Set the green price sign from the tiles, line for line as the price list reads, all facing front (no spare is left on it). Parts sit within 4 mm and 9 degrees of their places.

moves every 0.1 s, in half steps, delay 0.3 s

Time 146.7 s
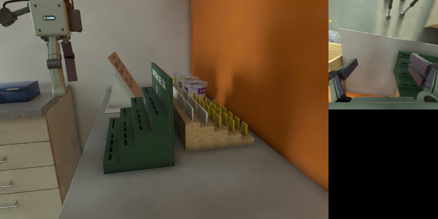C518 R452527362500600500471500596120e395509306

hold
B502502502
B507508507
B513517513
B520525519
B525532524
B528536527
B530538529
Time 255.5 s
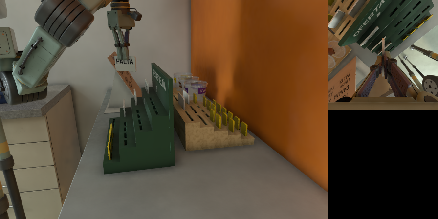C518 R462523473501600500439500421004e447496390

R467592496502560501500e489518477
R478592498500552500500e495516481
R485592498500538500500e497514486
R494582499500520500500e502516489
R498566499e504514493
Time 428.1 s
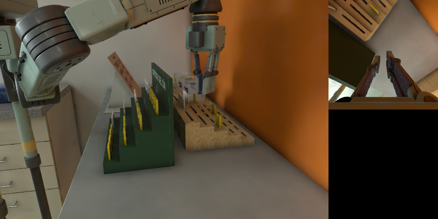C518 R526539406499600500578501437016e452506360

R542534580500436498500
R536544579500442498500
R531552574500446498500e544522542
R521554554500464498500e523504527
R513556533e513502515
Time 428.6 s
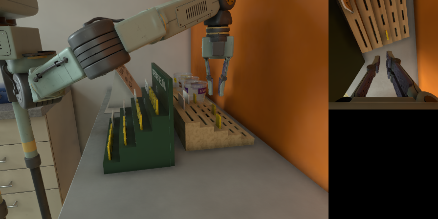C518 R538546426500600500600500492016e468511372

R505546515500498500500
R501536506
R500520500
hold
R500500500
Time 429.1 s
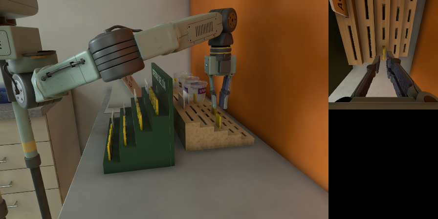C518 R542560437500600500599500513016e475515379

hold
hold
R500508500
R502518500
R502526500
R502530500
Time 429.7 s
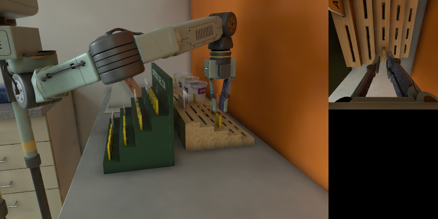C518 R542562437500600500599500513016e475516378

R500526500500500498500
R500518500
R500510500
hold
hold
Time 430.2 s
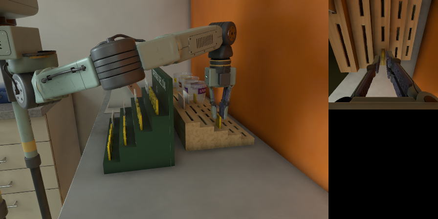C518 R543568437500600500599500513016e476519377

R500500500500500500484
hold
hold
hold
hold
hold
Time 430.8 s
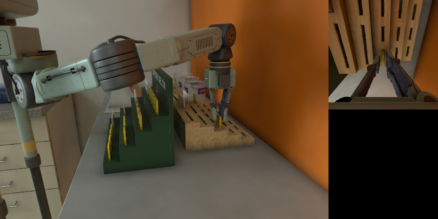C518 R543569437501600500599499513012e476520377

hold
hold
hold
R500496500
R500494500
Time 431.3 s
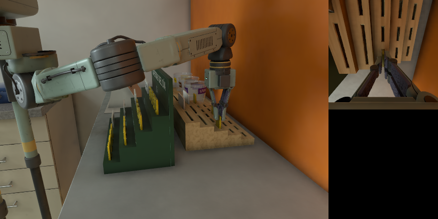C518 R543569437501600500599499513004e476520377

R500482500
R500468500
R498446500
R498426500
R495414487500508500500
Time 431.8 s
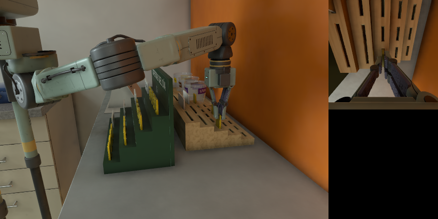C518 R543568437501600500599499513004e475519377

R490416471500522502500
R478420448500540502500
R469430432500554500500
R463440425500560500500
R457448421500562502500
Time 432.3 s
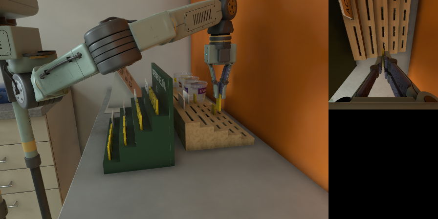C518 R541548434501600500600499505004e473510379

R454458427500562502500
R452462428500564500500
R449466434500562500500
R444470437502562502500e436482466
R440474444502562502500e444502464
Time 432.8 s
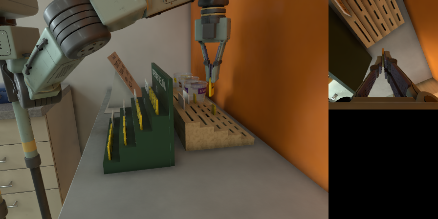C518 R531532415501600500588499452004e458500369

R435476450500564502500e451520459
R431482461500562502500e455522462
R424486472500562502500e453522463
R421492487500562502500e451520469
R420498502502560502500e452516474
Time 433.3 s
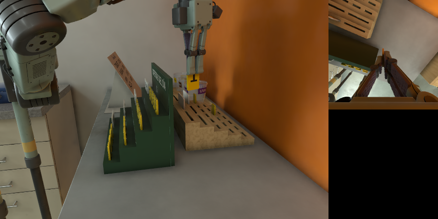C518 R515524399501600500546500411004e441498358

R423506518502560502500e453508480
R424510533502562502500e460506485
R429516546502564502500e469504491
R437520554502562502500e480500496
R446524564502562502500e494500499
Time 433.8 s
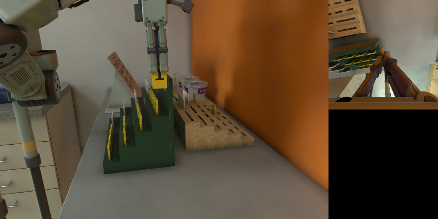C518 R494523396501600500490500401004e427502350

R448526571502562502500e508502500
R453532576502562502500e516498503
R459534579502562500500e527498508
R460540584502562500500e534496511
R463548588502562500500e548496516
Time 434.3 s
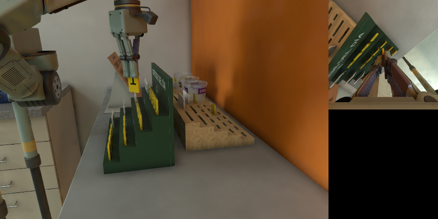C518 R477528411501600499436500423004e423502349

R470556586502558500500e553494521
R475562581502550500500e552492523
R483566560504532501500e549506519
R490566537e546528506
R496560518e531532498
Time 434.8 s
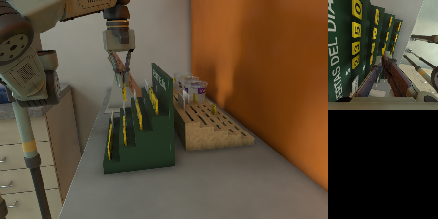C518 R467540433500600499405500470004e432500353

R498552508e515522497
R500538502500500500500e505512495
R500526500e503510496
R500514500
hold
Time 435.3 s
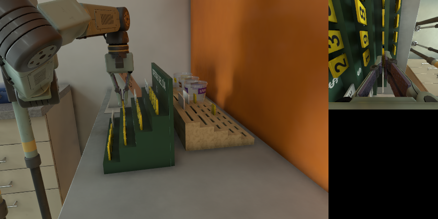C518 R464556442500600500401500484004e441504355

hold
R500500500
R500502500
R502506500
R502508500
R500510500
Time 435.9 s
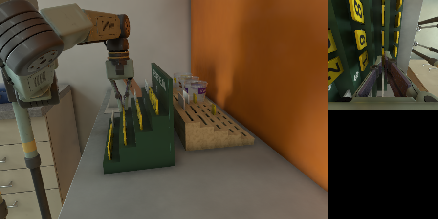C518 R464560442500600500401500484004e442505355

R498510500500500498500
R500512500
R500510500
R500510500
R500512500
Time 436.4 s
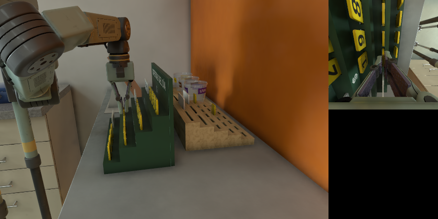C518 R464562442500600500401500484004e442506354

R500512500
R500510500
R500510500
R500508500
R500500500
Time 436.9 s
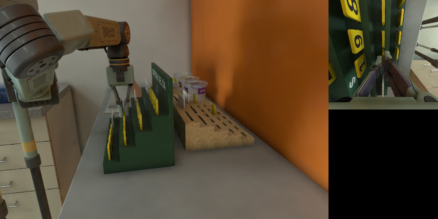C518 R464565442500600500401500484004e442506354

hold
hold
hold
hold
hold
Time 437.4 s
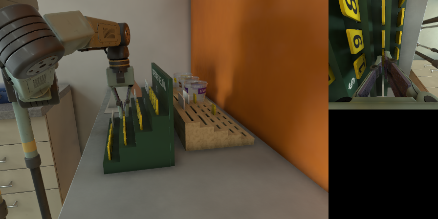C518 R464566442501600500401501484004e442507354

R500500500500500500510
hold
hold
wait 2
R500498500
R500496500
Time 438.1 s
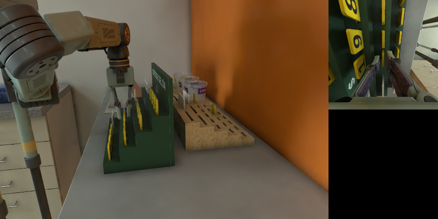C518 R464566442501600500401501484016e442507354

R500486500
R500472500
R500454500
R500440500
R501434486
R500432463e470504486
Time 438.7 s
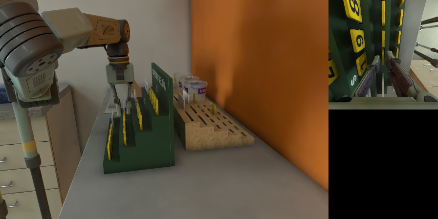C518 R464562442501600500401501484016e441505354

R498440432
R498450403e408518460
R497464387e372502465
R495480380e373510473
R495492376498500502500e377516480
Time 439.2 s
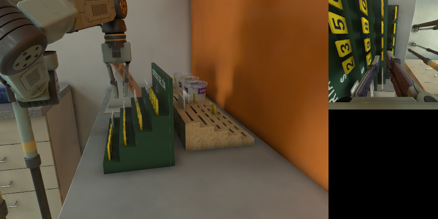C518 R464545434501600501401501484016e434505351

R497502379e380508495
R497504389e390492509
R496504401e416496511
R497500416e443498510
R498496430e452492512
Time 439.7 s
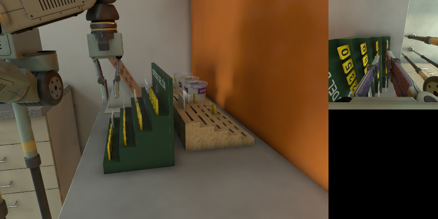C518 R463540403500600501401500484016e401509344

R499494449e467486513
R499494465
R500496480
hold
R500500498
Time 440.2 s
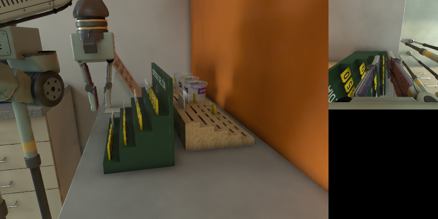C518 R463540382500600501401500484016e384507347

hold
R500502500500502500540
R500502500500502500540
R500500500500500500540
R500500500500500500540
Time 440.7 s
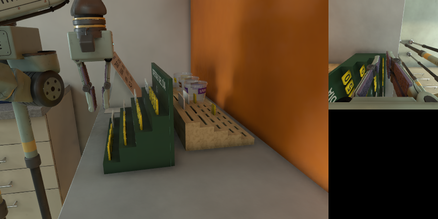C518 R463539379500600500401500484016e383507347

R500500500500500500540
R500500500500500500540
R500500500500500500540
R500500500500500500540
R500500500500500500540
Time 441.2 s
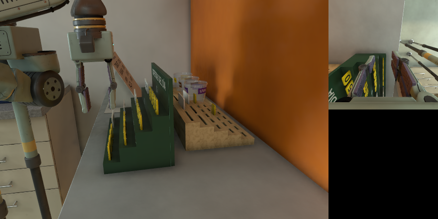C518 R463539379500600500401500485048e383507347

R500500500500500500540
R500500500500500500537
hold
hold
hold
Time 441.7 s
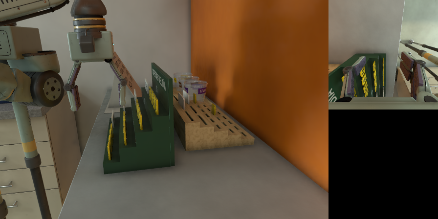C518 R463539379500600500401500485092e383507347

hold
hold
hold
hold
hold
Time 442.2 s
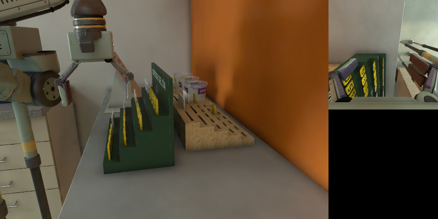C518 R463539379500600500401500485120e383507347

hold
hold
hold
hold
hold
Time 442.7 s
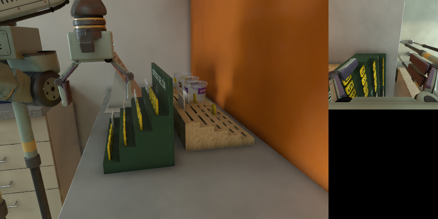C518 R463539379500600500401500485120e383507347

hold
hold
hold
hold
hold
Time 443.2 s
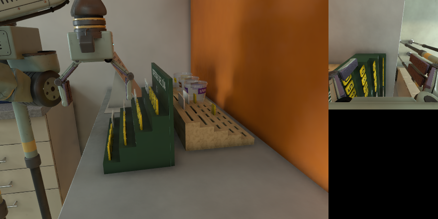C518 R463539379500600500401500485120e383507347

done
